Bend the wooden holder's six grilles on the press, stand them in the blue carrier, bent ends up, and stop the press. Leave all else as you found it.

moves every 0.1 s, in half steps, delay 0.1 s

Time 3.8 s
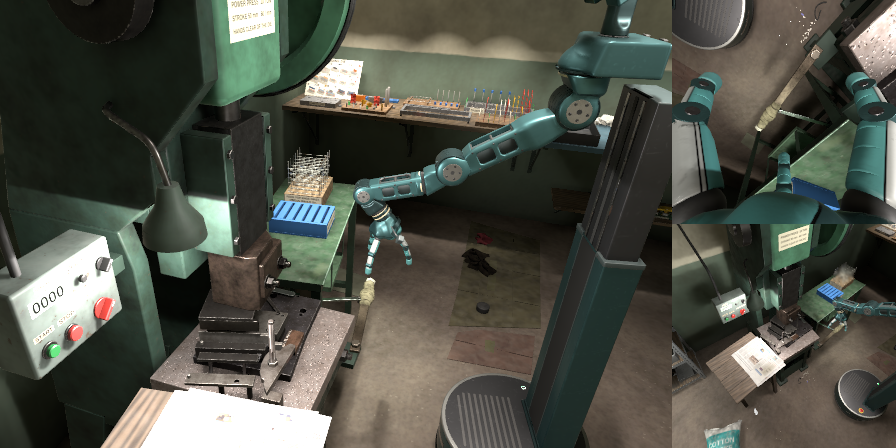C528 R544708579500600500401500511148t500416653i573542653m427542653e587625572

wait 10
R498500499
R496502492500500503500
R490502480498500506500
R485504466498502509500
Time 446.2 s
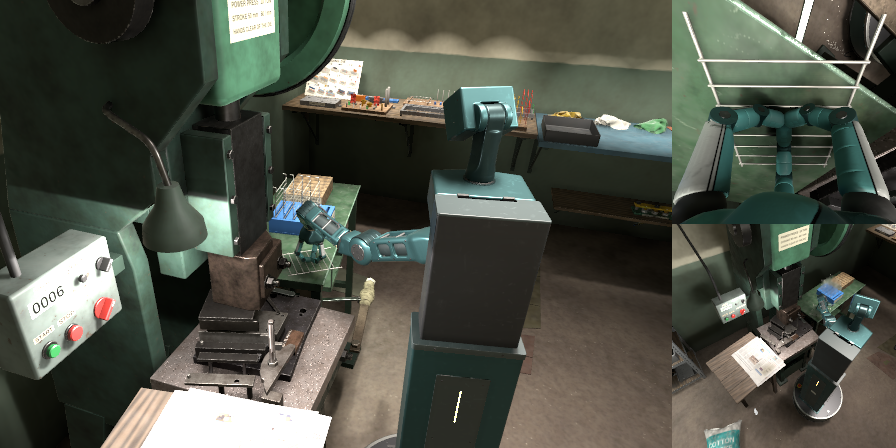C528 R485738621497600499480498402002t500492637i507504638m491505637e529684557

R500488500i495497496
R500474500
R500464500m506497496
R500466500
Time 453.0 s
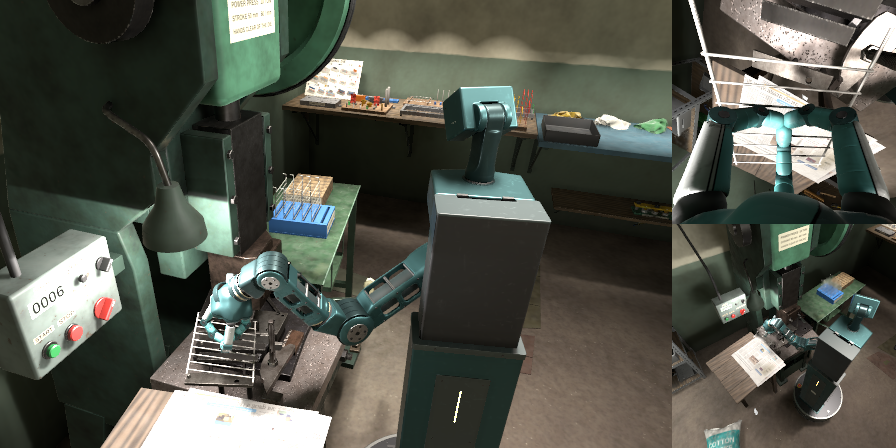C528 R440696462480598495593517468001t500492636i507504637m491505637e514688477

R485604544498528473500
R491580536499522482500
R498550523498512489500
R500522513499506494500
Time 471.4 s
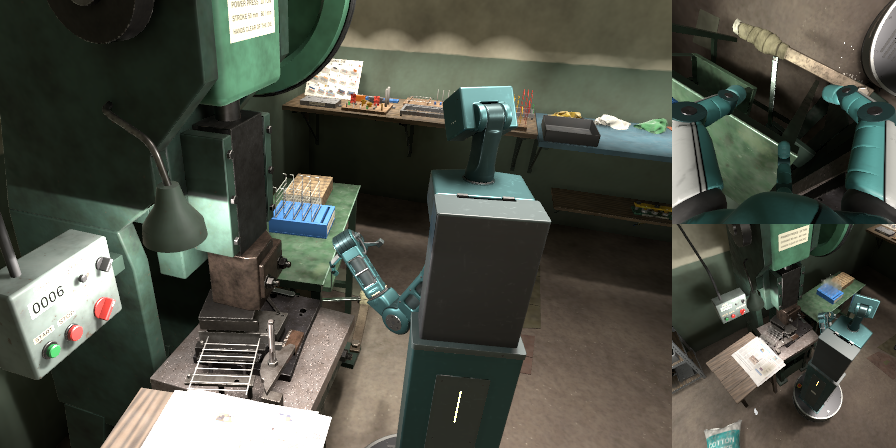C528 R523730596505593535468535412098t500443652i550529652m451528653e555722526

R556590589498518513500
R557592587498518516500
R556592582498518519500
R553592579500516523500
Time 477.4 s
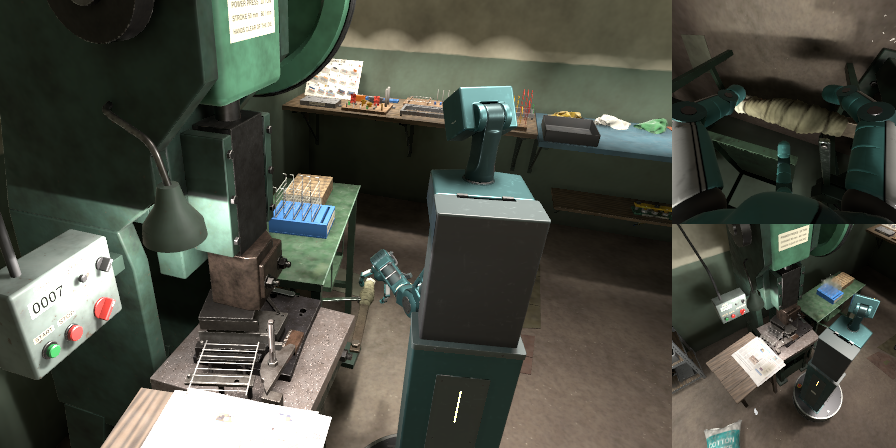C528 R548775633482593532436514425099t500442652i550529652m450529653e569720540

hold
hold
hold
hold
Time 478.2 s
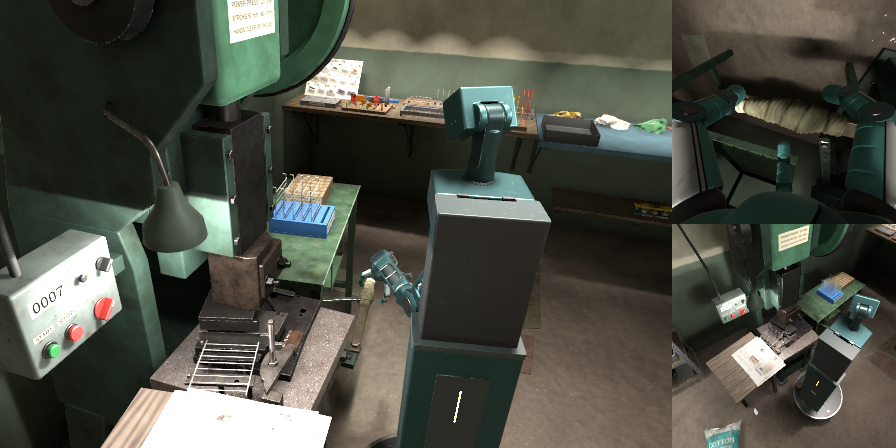C528 R548775633482593532436514425099t500442652i550529652m450529653e569720540

hold
R490484490501496496500t500505500i497498500m503498500
R478464479500494490500t500511500i492495500m508496500
R461440458502490484500t500512500i490494500m510494500
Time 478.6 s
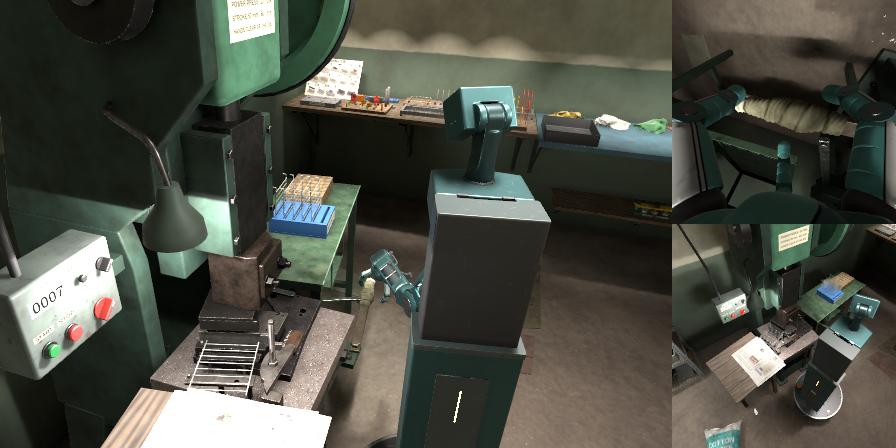C528 R547774633483593532437515424097t500443652i550529652m451528653e569721539

R447420441503484480500t500512496i490494497m510494497
R439410427503482480500t500511490i490494491m510494491
R439410422503482480500t500511487i490494488m510494487
R438412416503480482500t500512489i489494488m510494488
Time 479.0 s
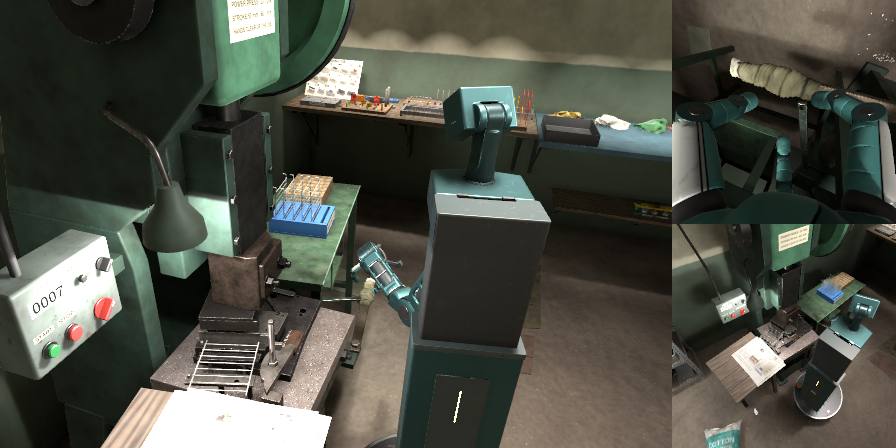C528 R537758621492594533447524419066t500460648i536521649m464521649e565722532

R439412412504480485500t500509494i490494492m510494492
R441414406504478488500i491495496m509495496
R443416403504478491500i492495499m508496499
R444416401504476491500t500502499i490494499m510494499
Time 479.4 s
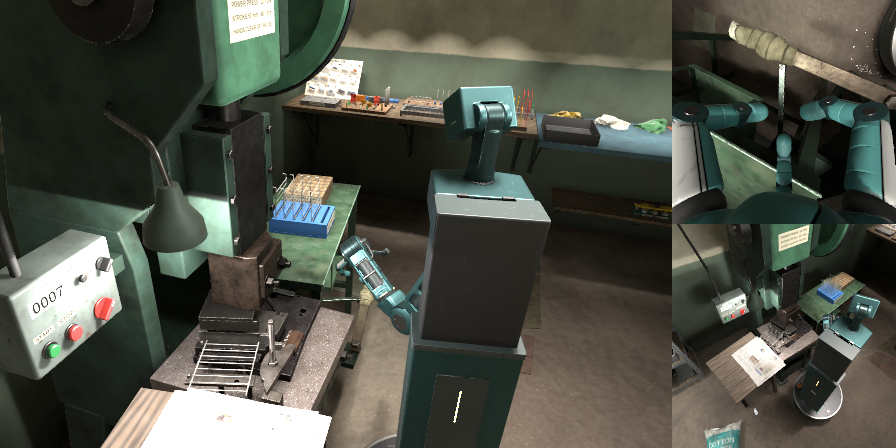C528 R524738602498593536463533413039t500472637i524514637m476514637e560723526

R447416401505476494500t500505500i495497500m505497500
R449418397505474496500t500507500i495497500m505497500
R451420396504474498500t500505500
R455420394504472501500t500504500
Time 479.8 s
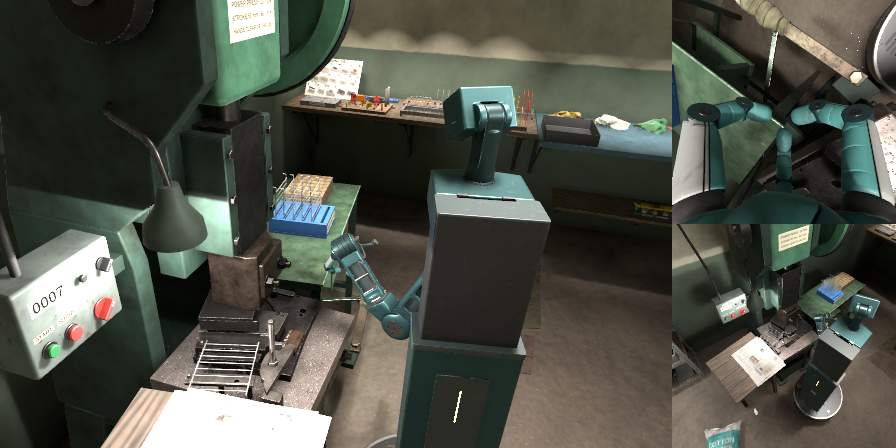C528 R512720580495592540481539410023t500477637i516509637m484509637e552722520

R459420392506470502500t500504500
R460424390505470504500t500500499i499500499m501499499
R461424388504468505500t500502498i497498498m504498498
R461424388502466507500t500502500i500500499m500500499
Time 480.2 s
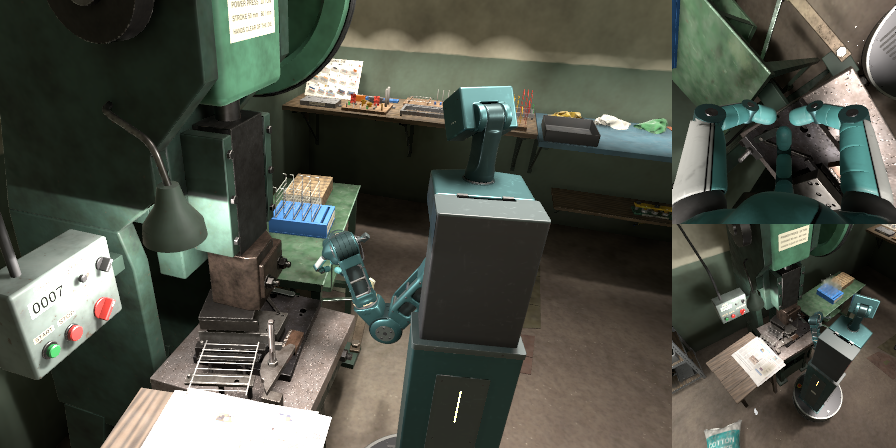C528 R502703557485589542500543410017t500481637i514508637m486508637e541718511

R461426388503466510500t500502500i498499499m502499499
R461428388502464511500t500504498i496498497m504498497
R459428387500462513500t500501500i501501501m499501501
R458432386499458514500
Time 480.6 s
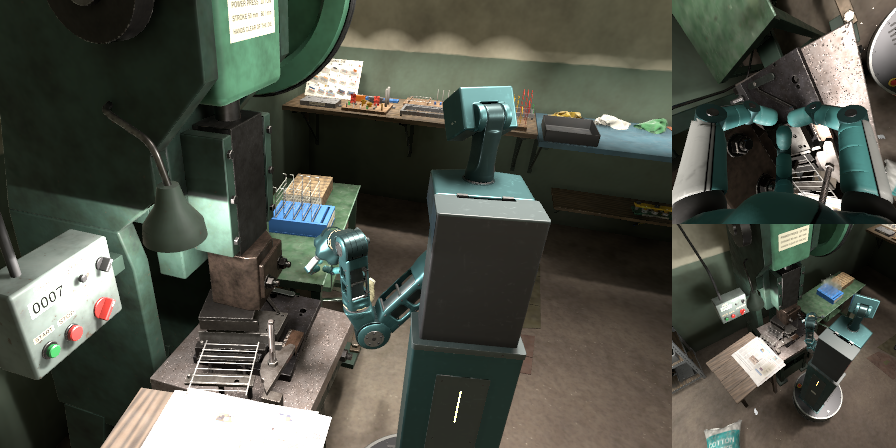C528 R493687533468587539520546413012t500484635i511506635m489506635e529710497

R455436387498456513500
R448444389496454512500t500500501
R440456390494452508500
R433478393493454502500
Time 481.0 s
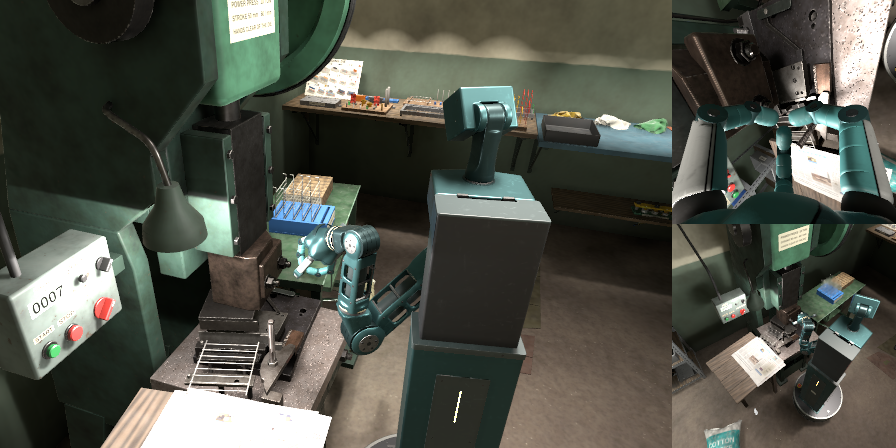C528 R484675510452583527539548422014t500484636i513508636m487508636e522700481

R426496395491458496500
R420518403491466488500
R419536415492474481500
R418550426494482478500
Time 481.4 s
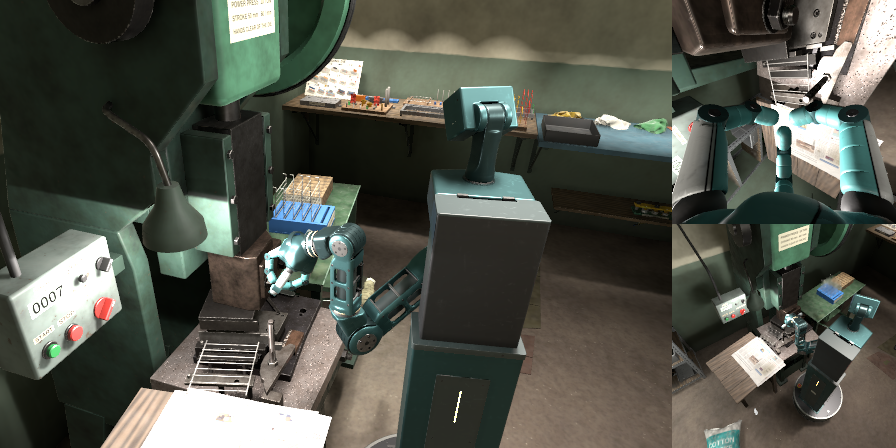C528 R467672484449586504566542438015t500484637i513508636m487508636e520695476

R420560440497488478500
R425570454500490477500
R428576469502494477500
R434584488502496477500
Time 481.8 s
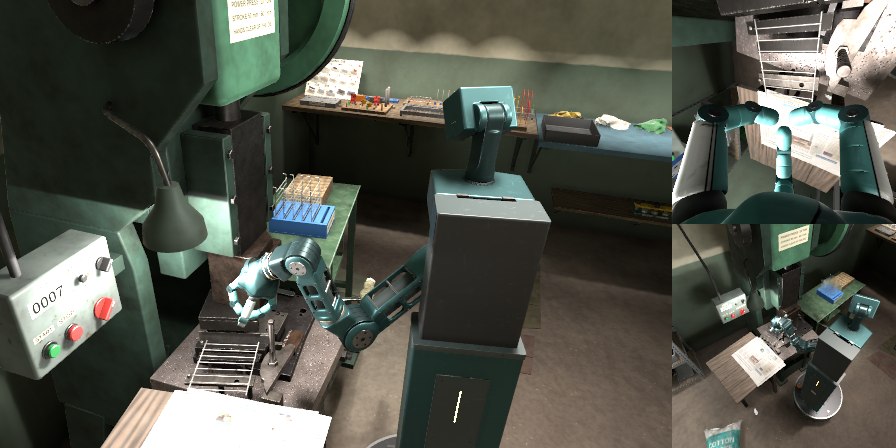C528 R450684470465594498578528445015t500484637i513508636m487508636e517691475

R438590509502496474500
R445596534500498473500
R452598554500500473500
R464594565501500476500
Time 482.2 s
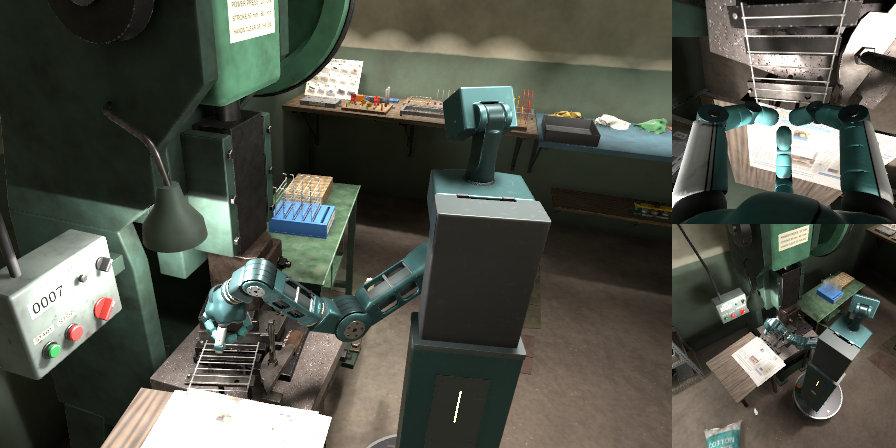C528 R438703470484599499584513448015t500484637i513508636m487508636e512686479

R477584565499500482500
R487566550498500489500
R495548534
R498532519
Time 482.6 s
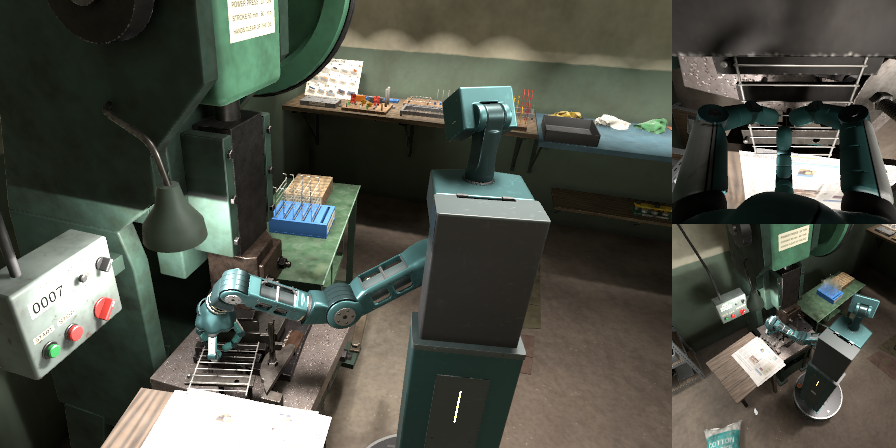C528 R432720482500600499586500448015t500484637i513508636m487508636e509684487

R501524508500502500500
R500514503
R499508502500500500500
R502506501
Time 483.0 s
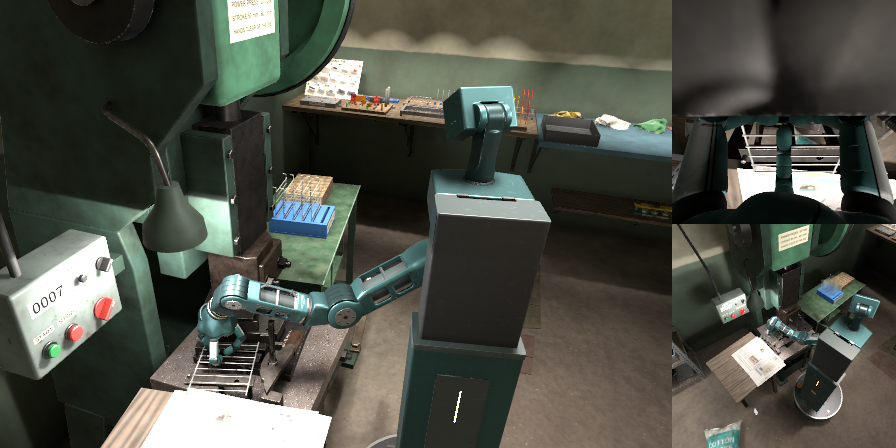C528 R432726484500600498585499448015t500484637i513508636m487508636e510686489

hold
Rm499501501
R500504500
Rm498501502
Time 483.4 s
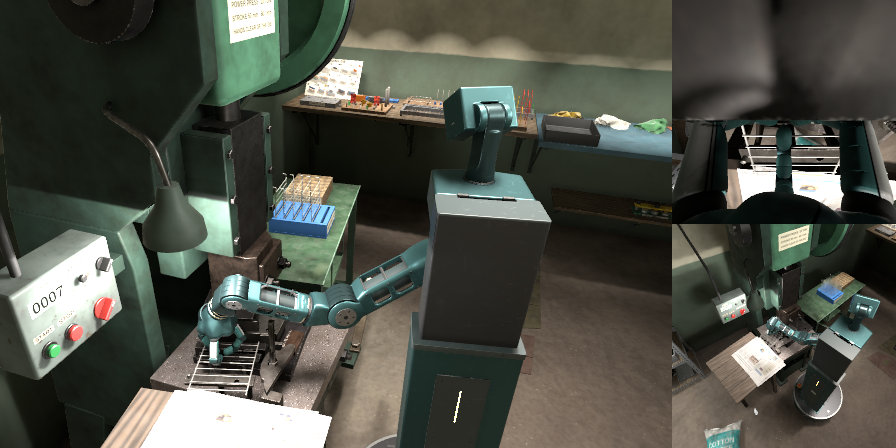C528 R432726485500600498585499448014t500484637i513508636m487507635e510686489

hold
hold
Rt500502500i499499500m499500502
Rt500505500i496498500m503498501
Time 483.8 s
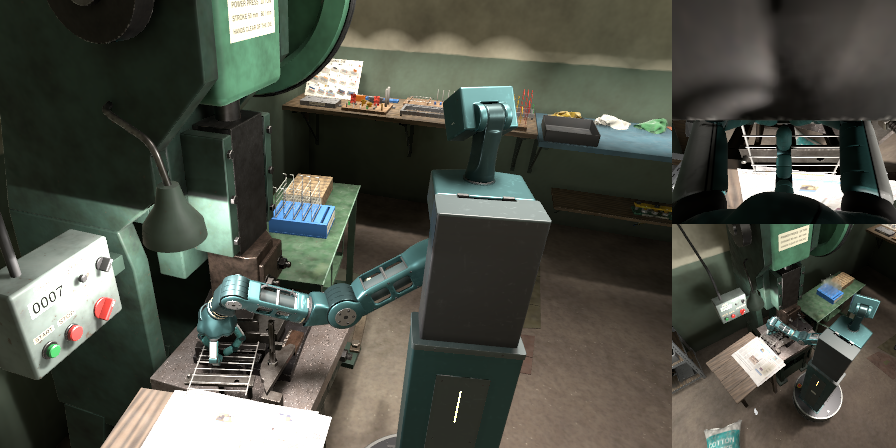C528 R432726485500600498585499448014t500484637i513508636m487508636e510686489

Rt500505500
Rt500505500i496498500m504498501
Rt500505500i496498500m504498501
Rt500505500i496498500m504498501
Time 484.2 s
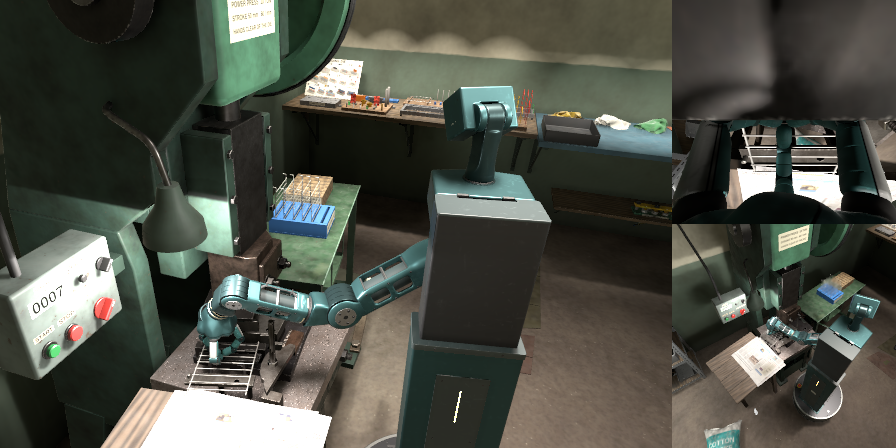C528 R432726485500600498585499448005t500490637i510506636m490506636e510686489

Rt500505500i496498500m499500500
Rt500501499i499499499m502499499
Rt500503497i496498496m505497496
hold
